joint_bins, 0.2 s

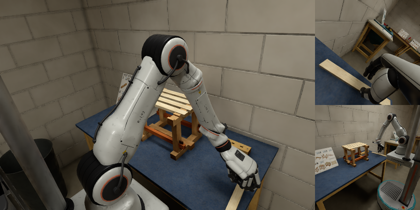R joints 8 36 118 -81 45 125, 548 -194 69, 0 0 -100, 11 -99 0, 38, tips 21 37 176, 34 96 178, 9 96 178, -14 57 94, -30 55 84. Torso joints 588. Base. Camera -75 -380 804, 60 64 -47, 69 -72 -10

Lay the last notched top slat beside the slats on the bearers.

127 139 124 121 126 139 95 128 123 129 128 134 128 128 134 128 128 128 128 128 128 128 128 128 128 128
